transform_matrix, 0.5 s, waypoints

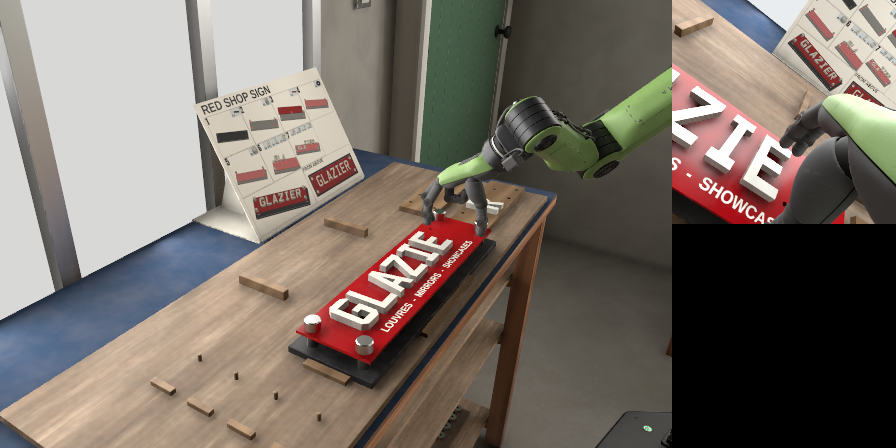R 501 -462 108, 0 0 -100, 26 -97 0, 81, tips 14 -2 124, 23 94 126, 6 95 125, -10 40 66. Base. Camera 1300 69 579, -62 -64 -45, -73 69 1
matrix: 0.967 0.256 -0.001 0.501 0.256 -0.967 0.001 -0.462 -0.001 -0.002 -1.000 0.108; gripper: 0.081; thumb: 0.014 -0.002 0.124; index: 0.023 0.094 0.126; middle: 0.006 0.095 0.125; ring: -0.010 0.040 0.066
base: 0.000 0.000 0.000

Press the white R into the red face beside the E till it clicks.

matrix: 0.967 0.255 -0.012 0.507 0.255 -0.967 0.000 -0.461 -0.011 -0.003 -1.000 0.105; gripper: 0.082; index: 0.023 0.095 0.126; middle: 0.006 0.095 0.126; ring: -0.010 0.040 0.065
base: -0.019 0.001 -0.055
